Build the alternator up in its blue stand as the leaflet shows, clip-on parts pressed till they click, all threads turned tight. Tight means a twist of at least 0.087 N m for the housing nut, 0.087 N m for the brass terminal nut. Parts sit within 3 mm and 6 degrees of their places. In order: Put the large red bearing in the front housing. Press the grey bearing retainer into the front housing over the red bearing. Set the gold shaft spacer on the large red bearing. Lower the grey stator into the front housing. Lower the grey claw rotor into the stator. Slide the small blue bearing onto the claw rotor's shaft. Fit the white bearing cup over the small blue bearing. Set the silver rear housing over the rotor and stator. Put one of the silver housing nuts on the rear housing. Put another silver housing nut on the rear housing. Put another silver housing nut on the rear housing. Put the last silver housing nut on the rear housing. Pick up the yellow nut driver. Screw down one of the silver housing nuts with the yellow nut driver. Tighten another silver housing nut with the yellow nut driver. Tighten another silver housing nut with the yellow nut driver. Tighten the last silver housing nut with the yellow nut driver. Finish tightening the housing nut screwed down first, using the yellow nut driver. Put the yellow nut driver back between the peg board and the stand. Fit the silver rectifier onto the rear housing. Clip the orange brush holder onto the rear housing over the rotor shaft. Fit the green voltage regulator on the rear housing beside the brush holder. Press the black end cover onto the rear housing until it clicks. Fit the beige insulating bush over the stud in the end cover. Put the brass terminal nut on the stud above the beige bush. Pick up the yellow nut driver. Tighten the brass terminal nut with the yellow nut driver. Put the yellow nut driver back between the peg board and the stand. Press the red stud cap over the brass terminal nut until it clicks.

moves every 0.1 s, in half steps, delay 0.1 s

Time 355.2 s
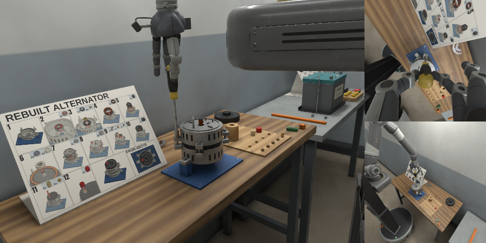C519 R491528453500600500485500599025t500476675i530595676m500524678r470595676e516382397

R500500500500602500500
R500500500500604500500
R500500500500604500500
R500500500500602500500
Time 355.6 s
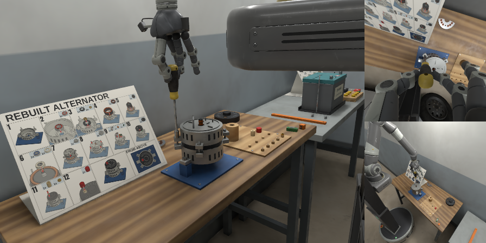C519 R491528453500600500569500572025t500476675i530595676m500524678r470595676e508384391

R500500500500602500500
R500500500500602500500
R500500500500604500500
R500500500500604500500
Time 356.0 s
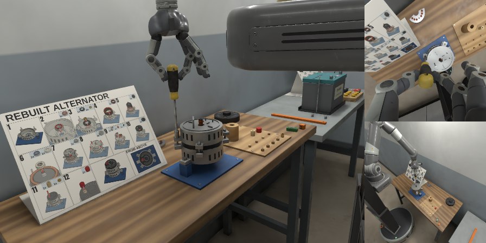C519 R491528453500600500599500510025t500476675i530595676m500524678r470595676e502387386

R500500500500602500500
R500500500502602499500
R500500500502600499500
R497500499500588500500
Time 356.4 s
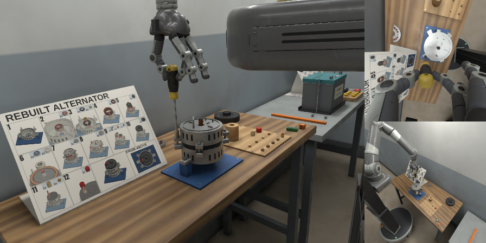C519 R491528453500600500576500435025t500476675i530595676m500524678r470595676e492393379

R498498501500568500500
R501498502500538500500
hold
hold
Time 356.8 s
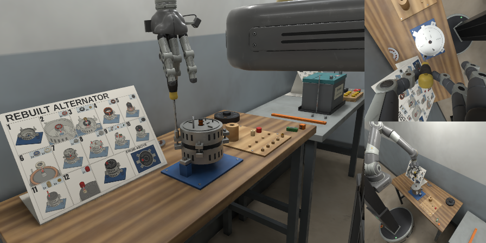C519 R490528453500600500533500406025t500476675i530595676m500524678r470595676e485400374

R502500499t500523491i500499500m500464484
Rt500508497i500499500m500487496
R500500500500496500500t500499500i500501500m500501500
R500500500500488500500t500498500i500501500m500502500
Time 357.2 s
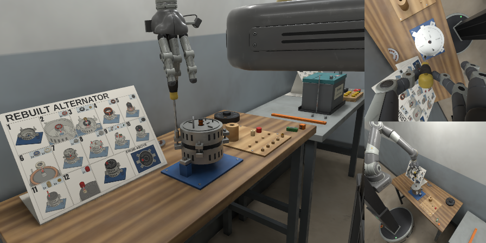C519 R491528453500600500533500406026t500475675i530594676m500525678r470595676e485400374

R500500500501466502500t500497500m500503500
R500500500501440502500t500496500m500503500
R502500499500418500500t500492500i500514492m500506500r500514493
R500500500500402500500i500517491m500504500r500517491
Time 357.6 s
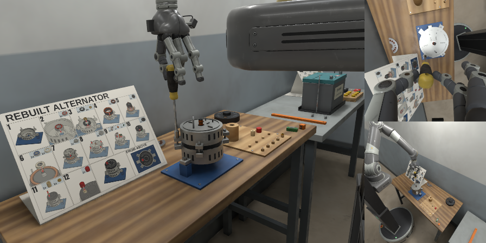C519 R491528453500600500564500423034t500472675i530596676m500529678r470595676e488396377

R500500500500396500500i500517490r500521488
R500498500500396500500t500498500i500516489r500517488
R500498500500396500500i500512490r500513490
R500500500500396500500i500509492r500506495
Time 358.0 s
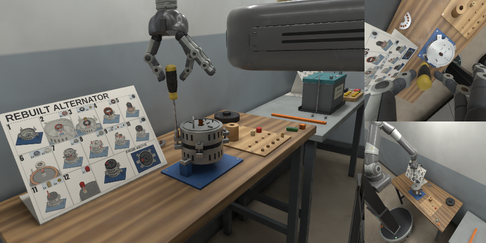C519 R491528453500600500600500493043t500466675i530618663m500532678r470619662e498389384

R500500500500396500500i500504496r500505496
R500500500500396500500r500505496
R500498500498396501500i500505496
R502498499498396501500i500505496r500502498
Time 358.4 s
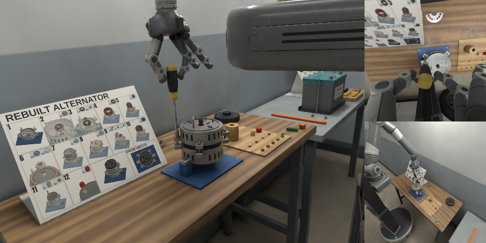C519 R491528453501600500573499569043t500466675i530620661m500532678r470623658e507385390

R500500500500396500500
R500500500500396500500i500503497
R500500500498396501500
R500500500498398501500
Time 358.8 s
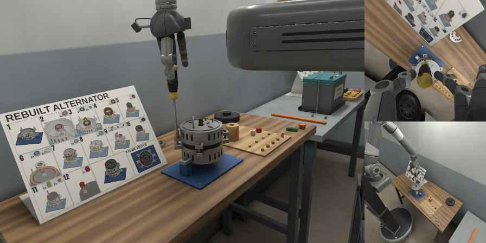C519 R491528453500600500499500600043t500466675i530624658m500532678r470625657e514382395

R501500502500396500500
R502500499500396500500
R501500497498396501500
R500498500498396501500
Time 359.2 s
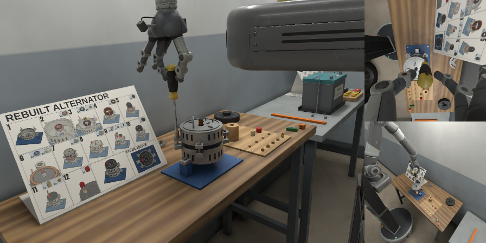C519 R491528453500600500419500559043t500466675i530625657m500532678r470625657e521381401

R501498502500398500500
R500500500500396500500
R499500498500396500500
R500500500500396500500
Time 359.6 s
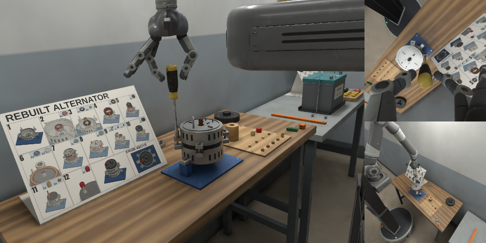C519 R491528453500600500402500481043t500466675i530625657m500532678r470625657e527380405

R501500502500396500500
R501500502498396501500
R500500500498398501500
R500500500500396500500
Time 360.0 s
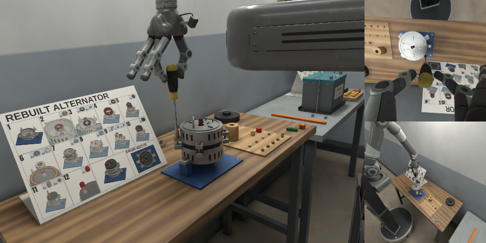C519 R491528453500600500438500421043t500466675i530625657m500532678r470625657e531381408

R500500500500396500500
R500500500500400500500
R500500500500412500500
R500500500500430500500e511502507
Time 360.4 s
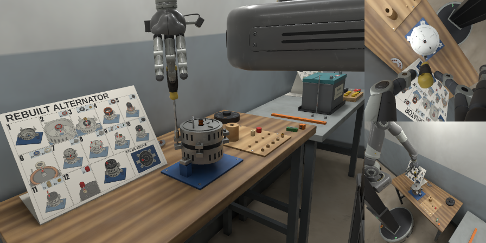C519 R491528453500600500513500401043t500466675i530625657m500532678r470625657e535381412

R500500500500462500500
hold
R500500500500500500500
hold
Rt500503501m500495500
Rt500511501m500488500
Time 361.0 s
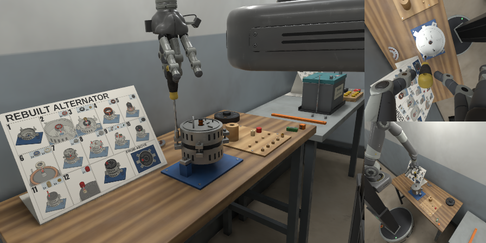C519 R491528453500600500537500407043t500466675i530625657m500532678r470625657e537381413

R499498498500502500500t500511500
R499496498500504500500t500505499i500499501m500493498r500499501
R500498500500510500500t500514495i500495505m500478491r500495504
R500500500500534500500t500525489i500493506m500461480r500493506
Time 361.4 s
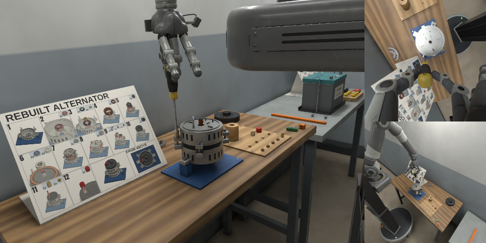C519 R491528453500600500534500406029t500472676i530624657m500524678r470624657e537381412

R500500500500558500500t500531486i500493506m500456475r500493506
R500498500500580500500t500531485i500492506m500454474r500492506
R498498501500596500500t500532485i500492506m500453473r500492506
R498498501500600500500i500492506r500492506
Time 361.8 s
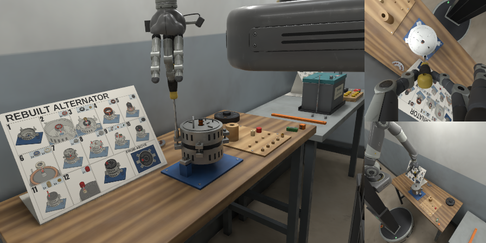C519 R490528453500600500474500403025t500474675i530614666m500523677r470614665e533381410

R500498500500602500500i500492505r500492505
R502498499502602499500i500492505r500492505
R502498499502602499500r500493504
R500498500500600500500i500493504r500493504
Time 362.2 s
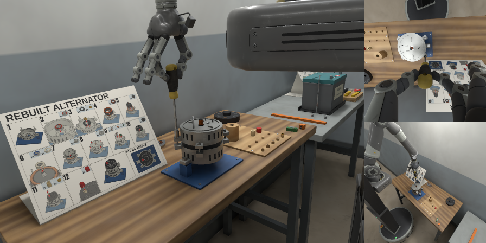C519 R491528453500600500418500443025t500474675i530606671m500523677r470606671e530381407

R500498500500600500500
R500498500500602500500r500495503
R499498498500602500500
R502498499499600498500i500498501r500497501
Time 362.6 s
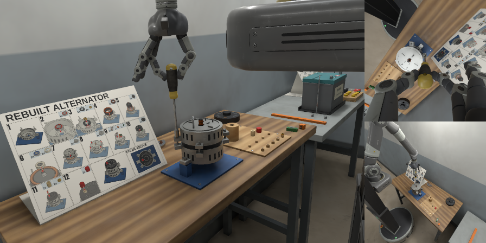C519 R490528453499600500404499529025t500474675i530600674m500523677r470599675e525380403

R502500499499600498500
R500500500500602500500
R499498498500602500500i500498501r500498501e471504476
R499498498500602500500
